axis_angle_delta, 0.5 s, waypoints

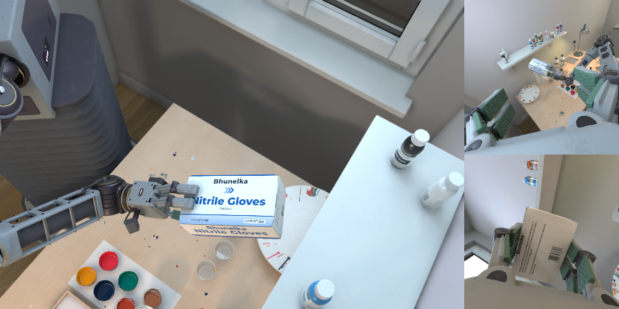R 458 -487 422, 87 -32 38, 37 -10 -92, 73. L 345 21 803, 24 -87 -44, -96 -29 4, 112. Camera 453 -804 1264, 9 45 -89, 99 -11 5

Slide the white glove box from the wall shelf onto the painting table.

right position: -3.2 8.5 -14.7; rotation: 0.19 0.90 0.39 16.2; gripper: 6.9
left position: -0.1 0.0 0.0; rotation: -0.70 -0.72 -0.04 0.1
